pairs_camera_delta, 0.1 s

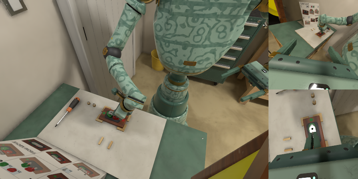R -99 121 727, -51 38 77, 39 -70 60, 5. L 391 -11 544, -89 42 16, -24 -76 61, 110. Base. Camera 709, -1 -66 -75

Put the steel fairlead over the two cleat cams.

R: position x=-12 y=-1 z=+7 rotation rx=+0.3 ry=-0.2 rz=-0.4 grip=-5 | L: position x=+0 y=+0 z=+0 | base forward=+0 left=+0 turn_left=+0.0
